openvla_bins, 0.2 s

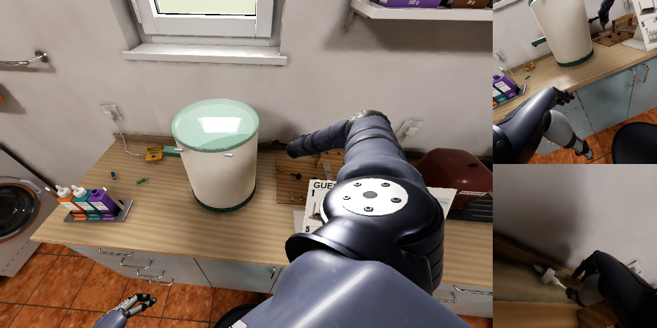R 293 -73 956, 33 41 85, 43 -87 26, 8, tips 15 30 125, 15 63 125, 7 43 74, -10 40 67, -22 39 59. L -262 415 473, 33 59 74, -7 80 -60, 96, tips 15 12 123, 21 -106 124, 4 -106 125, -13 -107 122, -28 -104 102. Base. Head -44 47. Camera 716, 0 -68 -73

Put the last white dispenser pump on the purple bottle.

131 131 136 130 127 127 21 128 128 128 128 128 128 128 128 128 128 128 128 128 128 128 128 128 128 128 128 128 255 128 128 128 128 128 128 128 128 128 128 128 128 128 128 128 128 128 128 128 128
